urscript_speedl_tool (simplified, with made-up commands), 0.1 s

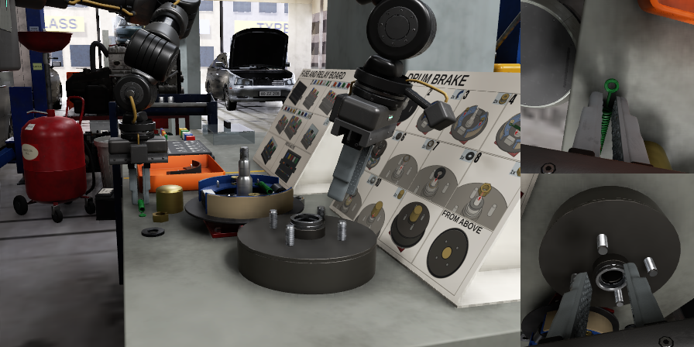R 109 155 648, -27 95 15, -50 0 -87, 32. L -240 260 992, -1 100 0, 97 1 25, 11. Camera 274, 0 21 98, 100 0 0

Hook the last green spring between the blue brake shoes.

right: speedl(in_tool([0.000, 0.000, 0.000, 0.00, 0.00, 0.00]), a=5)
right: rq_move(181)
left: speedl(in_tool([0.000, 0.003, -0.038, 0.00, 0.00, 0.00]), a=5)
left: rq_move(255)
